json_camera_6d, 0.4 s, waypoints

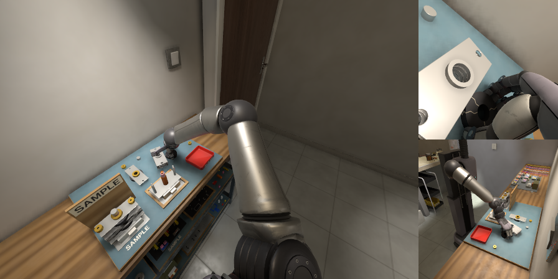R -191 69 744, 1 75 66, -47 -59 66, 49, tips 13 9 104, 18 71 105, 3 72 105, -10 67 103. Base. Camera 584, 0 -74 -67
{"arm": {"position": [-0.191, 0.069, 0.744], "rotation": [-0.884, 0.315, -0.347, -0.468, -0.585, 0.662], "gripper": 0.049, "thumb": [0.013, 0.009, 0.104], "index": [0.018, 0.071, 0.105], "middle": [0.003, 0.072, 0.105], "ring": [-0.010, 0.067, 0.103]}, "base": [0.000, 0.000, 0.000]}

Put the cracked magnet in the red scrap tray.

{"arm": {"position": [-0.176, 0.054, 0.736], "rotation": [-0.883, 0.315, -0.347, -0.468, -0.586, 0.661], "gripper": 0.035, "thumb": [0.013, 0.022, 0.103], "index": [0.018, 0.063, 0.105], "middle": [0.004, 0.066, 0.104], "ring": [-0.010, 0.065, 0.102]}, "base": [-0.001, 0.000, 0.001]}
